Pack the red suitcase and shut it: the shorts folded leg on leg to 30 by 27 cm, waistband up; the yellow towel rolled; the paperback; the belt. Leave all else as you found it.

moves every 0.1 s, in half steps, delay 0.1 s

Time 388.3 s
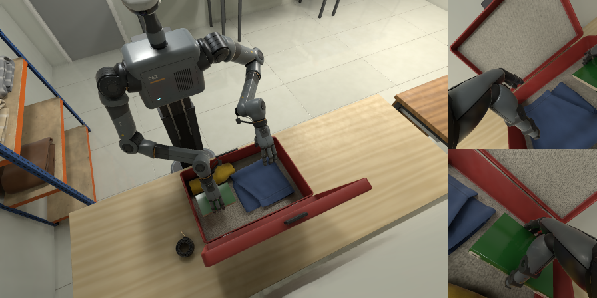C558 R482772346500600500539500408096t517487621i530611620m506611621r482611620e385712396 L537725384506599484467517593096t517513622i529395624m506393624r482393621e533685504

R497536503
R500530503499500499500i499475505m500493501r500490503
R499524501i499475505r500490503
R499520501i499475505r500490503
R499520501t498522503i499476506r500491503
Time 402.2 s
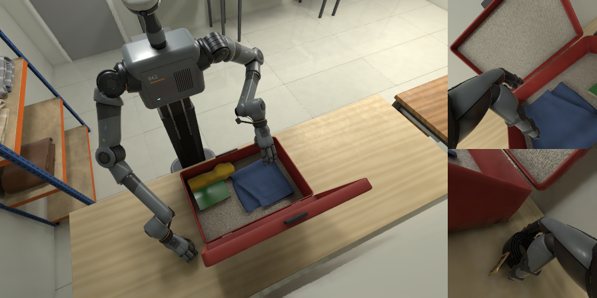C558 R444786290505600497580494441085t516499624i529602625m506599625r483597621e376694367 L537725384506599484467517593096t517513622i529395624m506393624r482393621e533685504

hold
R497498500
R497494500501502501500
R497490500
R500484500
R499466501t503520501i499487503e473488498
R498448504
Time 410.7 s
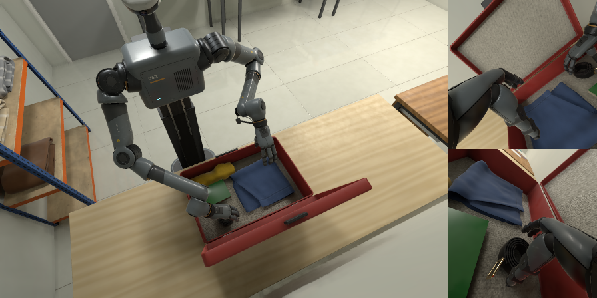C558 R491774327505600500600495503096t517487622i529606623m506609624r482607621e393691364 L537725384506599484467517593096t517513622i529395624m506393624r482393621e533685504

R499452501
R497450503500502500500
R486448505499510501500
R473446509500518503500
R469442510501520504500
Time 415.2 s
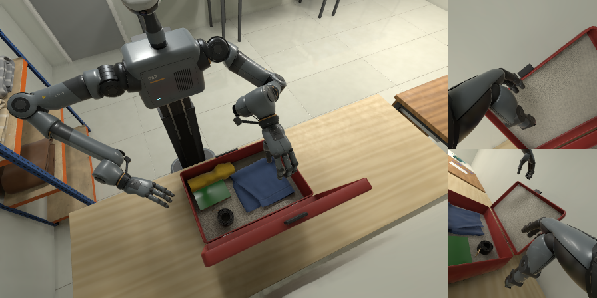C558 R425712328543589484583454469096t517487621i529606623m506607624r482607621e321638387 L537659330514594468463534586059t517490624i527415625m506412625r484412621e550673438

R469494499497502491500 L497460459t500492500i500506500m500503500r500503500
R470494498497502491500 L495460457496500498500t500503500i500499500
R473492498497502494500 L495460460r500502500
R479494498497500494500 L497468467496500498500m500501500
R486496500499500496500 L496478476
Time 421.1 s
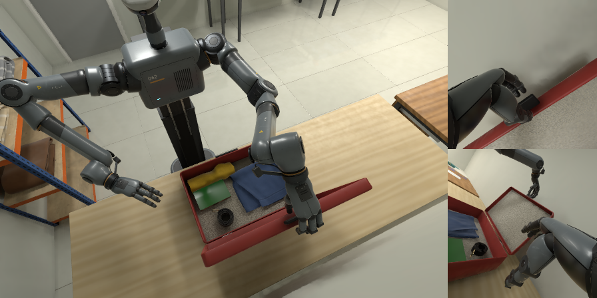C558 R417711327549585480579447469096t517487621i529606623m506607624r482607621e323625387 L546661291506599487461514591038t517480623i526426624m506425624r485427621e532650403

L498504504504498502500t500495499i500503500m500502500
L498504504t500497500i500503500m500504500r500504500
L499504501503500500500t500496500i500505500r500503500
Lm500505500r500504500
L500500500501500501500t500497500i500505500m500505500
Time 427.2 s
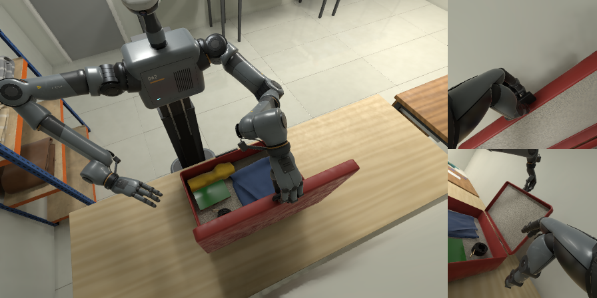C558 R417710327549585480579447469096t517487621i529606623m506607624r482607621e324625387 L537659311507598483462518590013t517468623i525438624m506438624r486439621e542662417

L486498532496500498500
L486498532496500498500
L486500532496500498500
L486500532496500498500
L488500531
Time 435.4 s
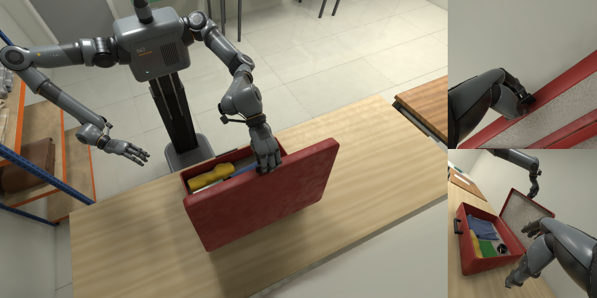C558 R397710372549585480579447469096t517487621i529606623m506607624r482607621e304625432 L527660333512595471463531588013t517468624i525439624m506439624r486438621e515657452

hold
hold
hold
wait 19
L498502507
L494504514497498500500
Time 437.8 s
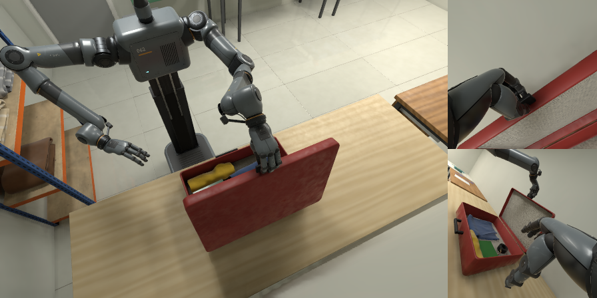C558 R397710372549585480579447469096t517487621i529606623m506607624r482607621e303625432 L527661334512595471463531588013t517468624i525439624m506439624r486438621e515657452

L491506522
L489506527496500498500
L489506532
L485510536496500498500
L483512538494500497500
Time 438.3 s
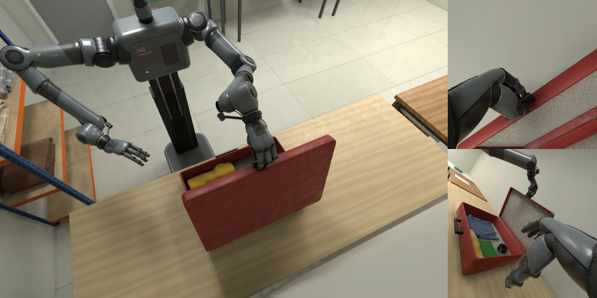C558 R397710372549585480579447469096t517487621i529606623m506607624r482607621e303625432 L524662341514594468463535586013t517468624i525439624m506439624r486438621e519664459

L485512536494500497500
L485512536496500498500
L485514536496500498500
L484516535496500498500
L484516535494500497500
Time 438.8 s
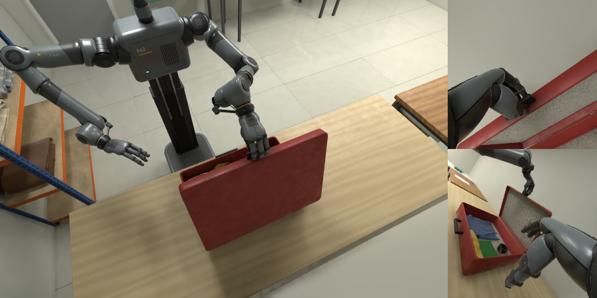C558 R397710372549585480579447469096t517487621i529606623m506607624r482607621e303625432 L520666350516592463464540584013t517468624i525439624m506439624r486438621e522672468

L486516535494500497500
L486518535496500498500e510518534
L485520534496500498500
L485520534494500497500
L485520534494500497500
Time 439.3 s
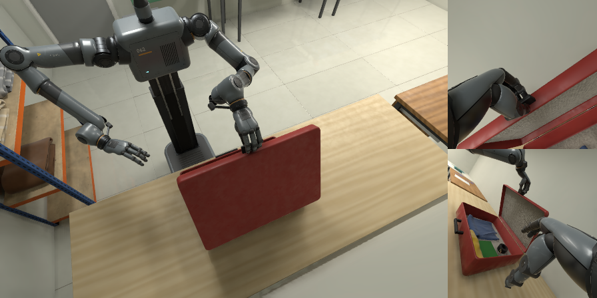C558 R397710372549585480579447469096t517487621i529606623m506607624r482607621e303625432 L516670359518589458465545582014t517469624i525439624m506439624r486438621e524678478

L486520532494500497500t500499500
L486522532493500498500
L486522532493500498500
L486524532494500497500t500498499
L486524532494500497500
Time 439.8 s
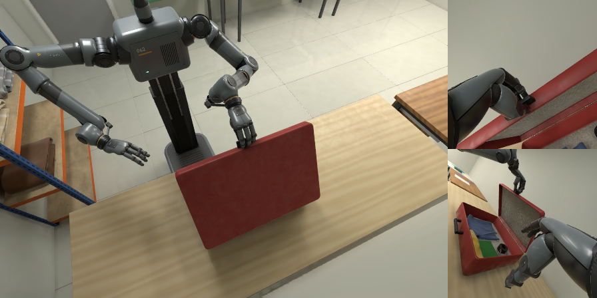C558 R397710372549585480579447469096t517487621i529606623m506607624r482607621e303625432 L512676368520586453466551579014t517469624i525439624m506439624r486438621e524685488

L486526529493500496500t500497499
L486526529492500497500
L488526531493500498500t500497500e497516541
L486526529494500497500
L486528529494500497500t500497500
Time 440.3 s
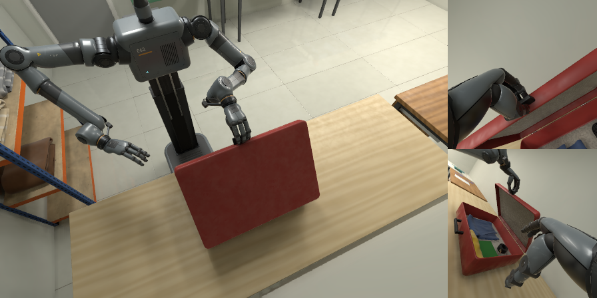C558 R397710372549585480579447469096t517487621i529606623m506607624r482607621e304625432 L508682376523582447467557575013t516469624i525439624m506439624r486438621e523690498

L488528528493500496500
L489526524492500497500
L491522520493500498500
L494518514496500498500
L495512510t501497499
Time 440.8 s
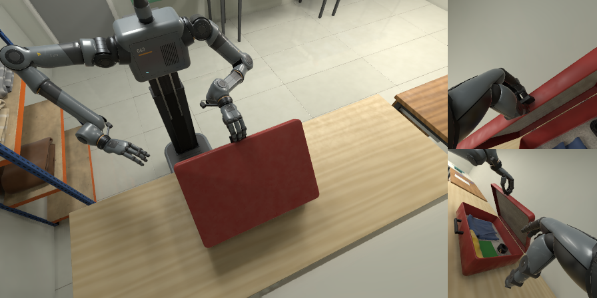C558 R397710372549585480579447469096t517487621i529606623m506607624r482607621e304625432 L505689383525577442469563571013t516468624i525439624m506439624r486438621e520694508

L498506504499500499500
L500502500
hold
hold
hold
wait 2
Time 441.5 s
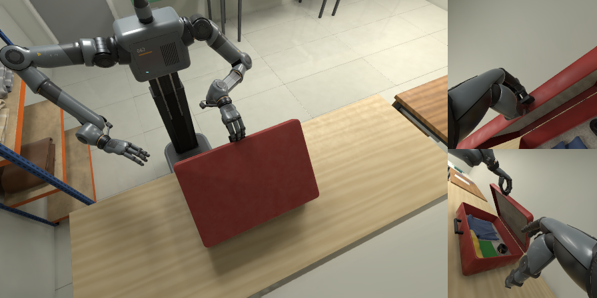C558 R397710372549585480579447469096t517487621i529606623m506607624r482607621e304625432 L505690384526577441469564571013t517469623i525439624m506439624r486438621e519695509

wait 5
Lt501498499
hold
hold
hold
hold
Lt501497500
hold
hold
hold
Lt501496499
hold
hold
hold
L497502503
L496506507497500500500
L495514513496500498500
L494520517494500497500
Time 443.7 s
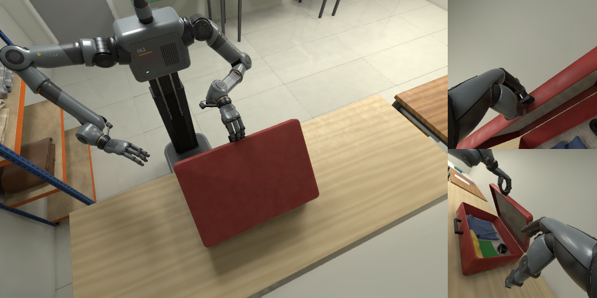C558 R397710372549585480579447469096t517487621i529606623m506607624r482607621e304625432 L504692386526575440470566569013t517468623i525439624m506439624r486438621e518696511

L490524521494500497500
L489528524492500497500e485508536
L489532524490500495500
L489532524490500495500
L489532524492500497500
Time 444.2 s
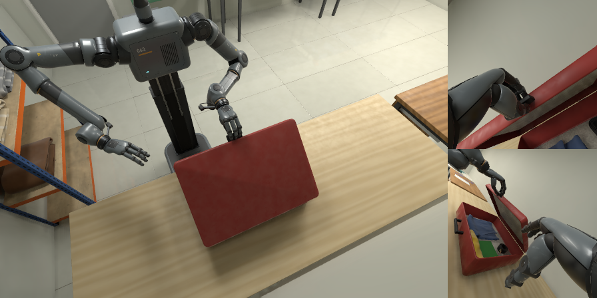C558 R397710372549585480579447469096t517487621i529606623m506607624r482607621e303625432 L502699391529570435472571564013t517468623i525439624m506439624r486438621e513699521

L491532522492500497500t500497499
L491534522492500497500t500497500
L490534521492500497500
L491534520490500495500e485502528
L492536521490500495500t500497499
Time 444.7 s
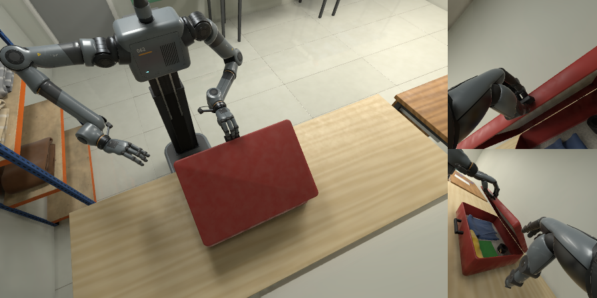C558 R397710372549585480579447469096t517487621i529606623m506607624r482607621e303625432 L499708397531563429475577558013t517468624i525439624m506439624r486438621e507701530

L492536518490502495500
L492536518489500497500
L492536518489500497500t500496499
L492538518490500495500
L494536517490500495500
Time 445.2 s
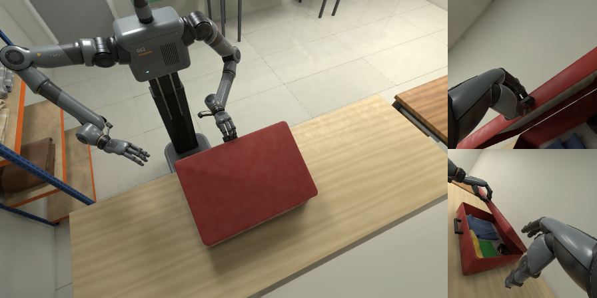C558 R397710372549585480579447469096t517487621i529606623m506607624r482607621e303625432 L497717402533555423478584550014t517469624i525439624m506439624r486438621e505700534

L493536515490502495500
L494536514490500495500
L494538514490500495500
L494538514490500495500
L494538514490500495500
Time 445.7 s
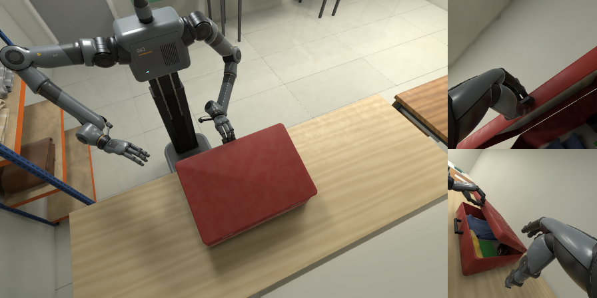C558 R397710372549585480579447469096t517487621i529606623m506607624r482607621e303625432 L495727406535545418482589542014t516469624i525439624m506439624r486438621e506700533

L495538513490500495500t501495498
L495538513490500495500
L495538513490500495500
L494538511492500497500
L495534510492500497500t500496499
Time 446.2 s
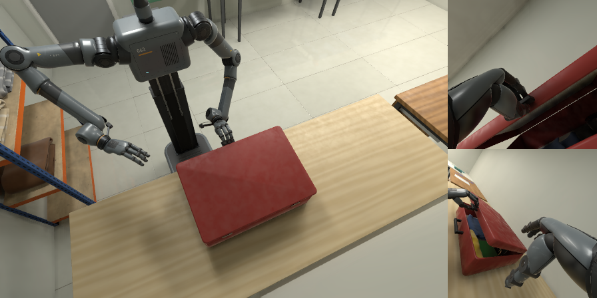C558 R397710372549585480579447469096t517487621i529606623m506607624r482607621e303625432 L494739409537535414486594532013t517468623i525439624m506439624r486438621e505703529

L496528507493500496500
L497520506494500497500
L498514504
hold
Lt501495499
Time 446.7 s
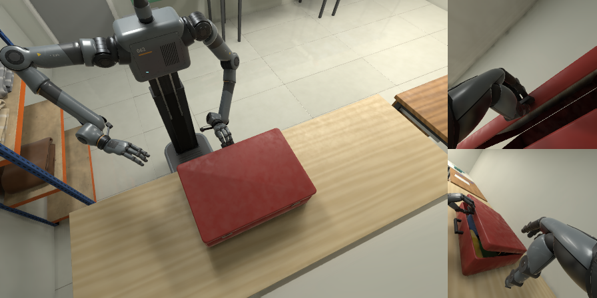C558 R397710372549585480579447469096t517487621i529606623m506607624r482607621e303625432 L494743410537531413488595529013t517468623i525439624m506439624r486438621e503704526

Lt501495500
hold
L499500501
hold
hold
L500498500
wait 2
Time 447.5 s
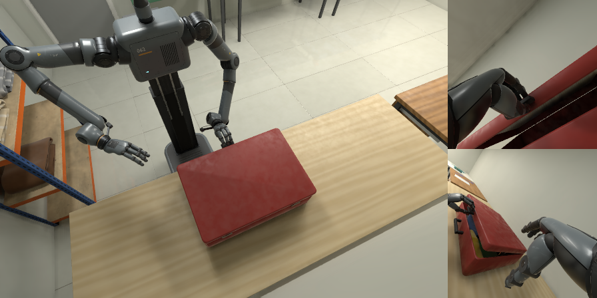C558 R397710372549585480579447469096t517487621i529606623m506607624r482607621e303625432 L494743410537532413487595529013t517468624i525439624m506439624r486438621e503704527

Lt501495498
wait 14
L499500501499500499500
L500504503496498498500
L500508503496498498500
L497510503t500496499
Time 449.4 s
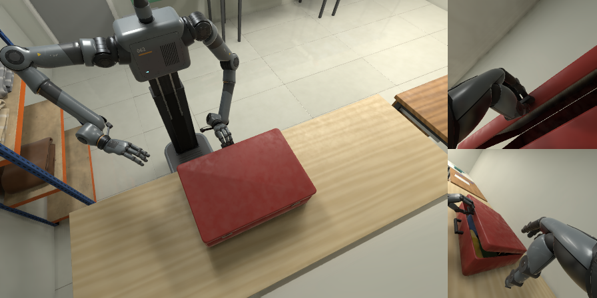C558 R397710372549585480579447469096t517487621i529606623m506607624r482607621e303625432 L494744410538529413488596527013t517468623i525439624m506439624r486438621e502705525

L497510503497500500500
L498512504496500498500
L500512503
L499510501499500499500
L499510501497500497500
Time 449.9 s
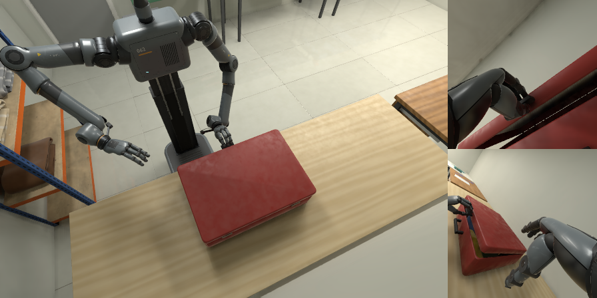C558 R397710372549585480579447469096t517487621i529606623m506607624r482607621e303625432 L493748411539527412490596524013t517468623i525439624m506439624r486438621e501706523

L500510503496500498500
L500510503
L500510503497500500500
L499510501496500498500
L497512503
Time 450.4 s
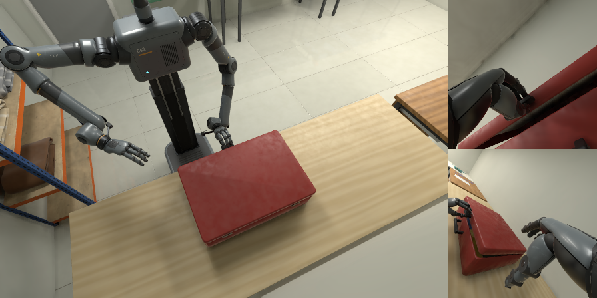C558 R397710372549585480579447469096t517487621i529606623m506607624r482607621e303625432 L493750411539523411490597521013t517468623i525439624m506439624r486438621e499708521

L497510503499500499500
L500510503497500497500
L500510503
L499510501497500500500
L499510501497500500500
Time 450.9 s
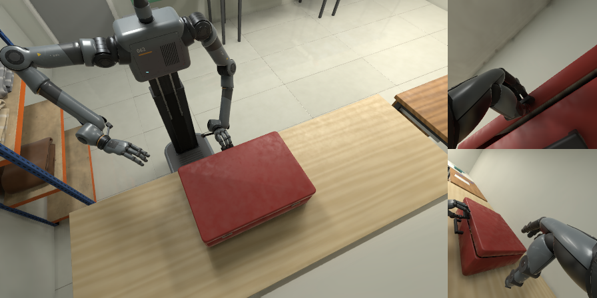C558 R397710372549585480579447469096t517487621i529606623m506607624r482607621e303625432 L493754411539521410492598519013t517468623i525439624m506439624r486438621e498709518

L500510503496500498500
L500510503
L499510501499500499500
L499508501499500499500
L499506501
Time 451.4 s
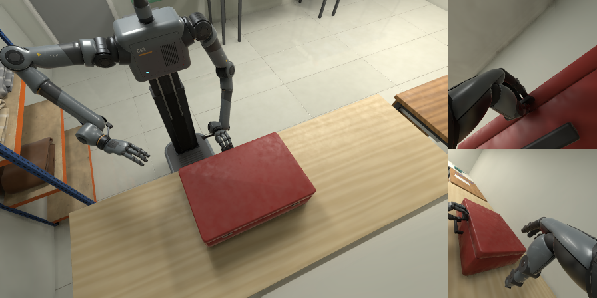C558 R397710372549585480579447469096t517487621i529606623m506607624r482607621e303625432 L493756412539518410493598516012t517468623i525439624m506439624r486438621e496710515

L499508501499500499500t501497500
L499508501
L501508501497500500500t500500501
L501508501t500502500
L500508500t499503500i500501500
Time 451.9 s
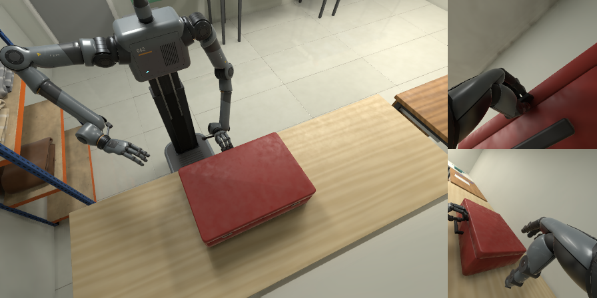C558 R397710372549585480579447469096t517487621i529606623m506607624r482607621e303625432 L493758412539516409494599514013t517466624i525437625m506437625r486437621e494711513

L500508500500500500500r500501500
L500510500
L501512499500500500500i500503500m500503499r500502500
L501514499500500500500i500504499m500504499
L501500499i500506499m500506498r500504499
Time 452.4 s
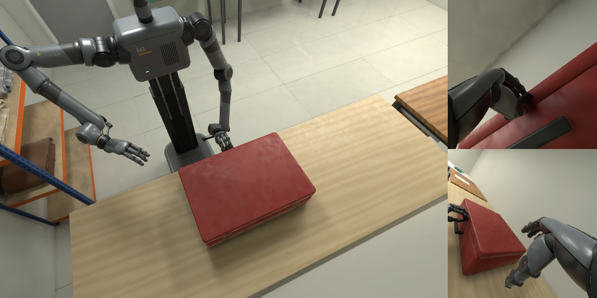C558 R396710372549585480579447469096t517487621i529606623m506607624r482607621e303625432 L493759412539513409495599512016t517468623i525435626m506435626r486435622e493711511

Lm500507498
Li499506499m500506498r500504499
Lm500505498r500503499
hold
Li500505498m500505498
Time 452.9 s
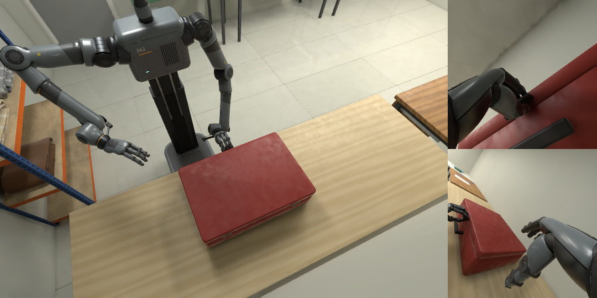C558 R397710372549585480579447469096t517487621i529606623m506607624r482607621e303625432 L493758412539514409494599513013t517468623i525438625m506438625r486438621e494711512

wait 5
Lm500505499
hold
hold
Lm500505498r500502500
hold
hold
hold
hold
Lr500501499
hold
hold
hold
hold
Lr500501500
Lm500504497
hold
hold
hold
hold
Lm500505499
L501508501
L501510501
hold
L501512501503500500500
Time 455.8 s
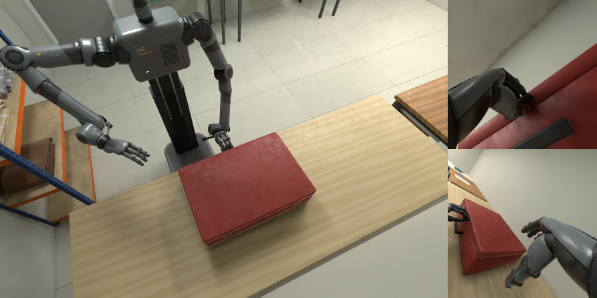C558 R396710372549585480579447469096t517487621i529606623m506607624r482607621e303625432 L493758412539514409494599512013t517468623i525438625m506438625r486438621e494711511

hold
L501514501
Li499506499
L503514500i499507499
L501516499m500508497
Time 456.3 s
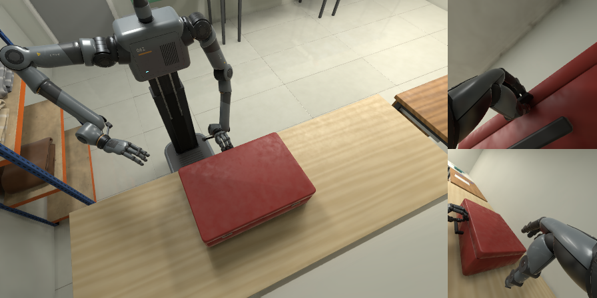C558 R396710372549585480579447469096t517487621i529606623m506607624r482607621e303625432 L493758412539513409495599512015t517468623i525436626m506436625r486437621e493711511

L501516499i499508498r500504499
L501500499501500501500i499509497
Li499510497m500510496
Lr500504498
L501508501503500500500
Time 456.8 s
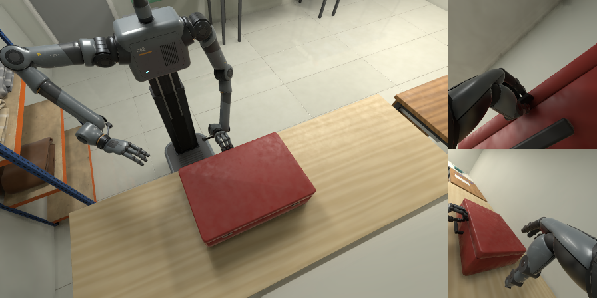C558 R397710372549585480579447469096t517487621i529606623m506607624r482607621e303625432 L493758411539513409495599512012t517468623i525439625m506439624r486439621e494711511

Lr500502499
Lm500506498
Lr500501500
Li500506498
Lm500505498
L500508503504500502500t500503500i500502498m500502498r500497500
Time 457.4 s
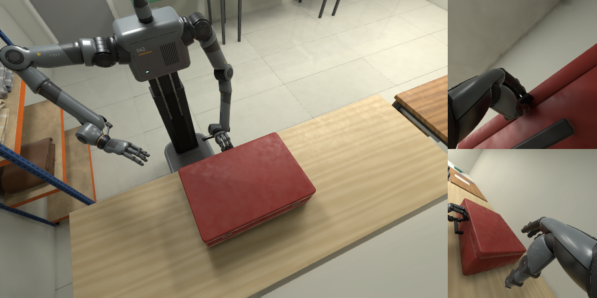C558 R397710372549585480579447469096t517487621i529606623m506607624r482607621e303625432 L493758412539513409495599512012t517468623i525439625m506439624r486439621e494711511

L500506503i500501498m500501498
L500504503t500503500i500500498m500500498r500496500
L500500506t500504500i500498499m500498499r500495500
L497498508503500500500t500504500i500497500m500497499
L494496514t500505500i501494500m500494500r500495500
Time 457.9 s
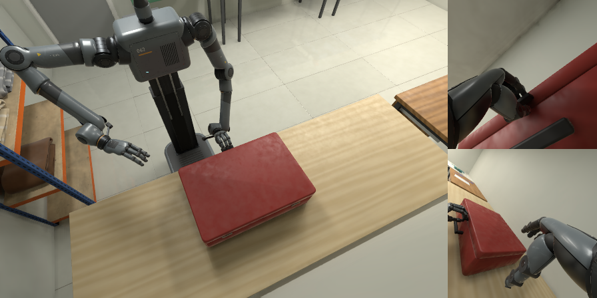C558 R397710372549585480579447469096t517487621i529606623m506607624r482607621e303625432 L493758412539515409494599514020t516473623i525436623m506436623r486433621e495710513

L491494520501500501500i501494501m500494501
L489496527t500505500i501493501m500493502r500495500
L489494532501500501500
L486488538503500500500t500505500i500495501m500495501r500495500
L486478541504500502500m500497500r500497500
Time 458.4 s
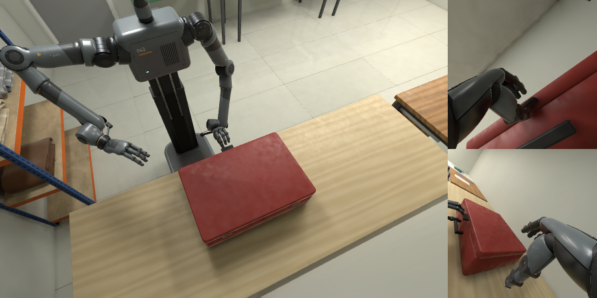C558 R397710372549585480579447469096t517487621i529606623m506607624r482607621e303625432 L489755421539518410493598517037t516480623i526426625m506426625r485426621e496709521

L488470542506500503500t500506500i501494500m500494500r500495500
L490460539506500503500t500503500i500498500m500497500r500498500
L493448537506500503500t500507500i501493500m500493500r499493500
L498442532507500502500t501503500i500498500m500498500r500497500
L502436528507500502500t501507500i501493500m500493500r499493500
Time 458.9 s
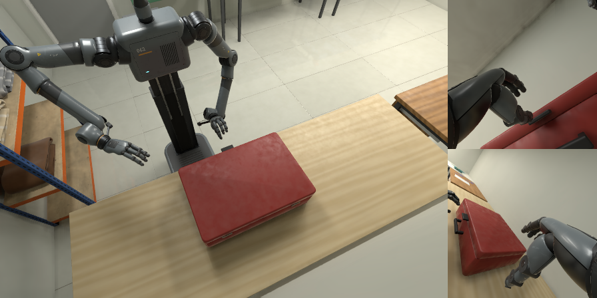C558 R397710372549585480579447469096t517487621i529606623m506607624r482607621e303625432 L487744430539525411490597523050t516486624i527420625m506420625r484420621e503701536

L505432523507500504500t500502500i500498500m500498500r500498500
L508434520507500504500t500507500i501493500m500493500r499493500
L508438517506500503500t500502500i500498500m500498500r500498500e520458539
L507442513506500503500t500507500i501493500m500493500r499493500e518462533
L507448510504500502500t500503500i500498500m500498500r500498500e516466526
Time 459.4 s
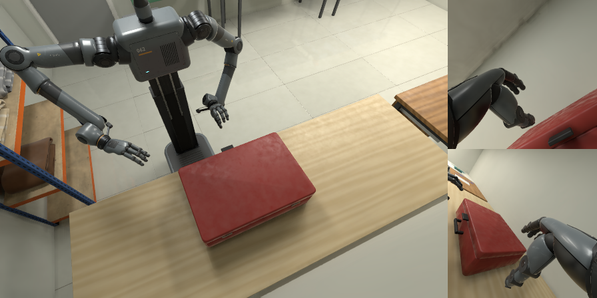C558 R397710372549585480579447469096t517487621i529606623m506607624r482607621e303625432 L489727435538533413487594530062t517492624i527414625m506414625r484413621e509689547

L505458509504500502500t500508500i501493500m500493500r499493500
L506466506t500503500i500498500m500497500r500498500
L506476503501500501500t500507500i501493500m500492500r499493500
L504486502t500511500i501489500m500489500r499491500
L501494501500500500500t500514498m500486499r499489500
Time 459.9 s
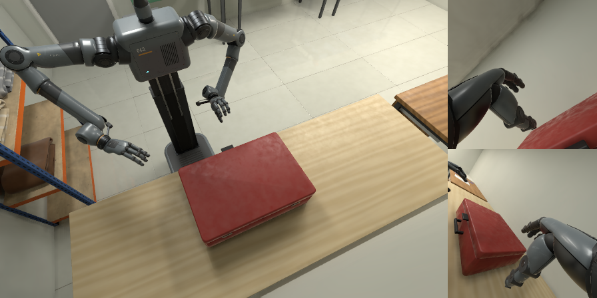C558 R397710372549585480579447469096t517487621i529606623m506607624r482607621e303625432 L490719437537536414486593533084t517503624i528403625m506403625r483404621e512684551

Li501493499m500490500
Li500496499r499494500
Li500497499m500498500r500495500
hold
Lr500499500
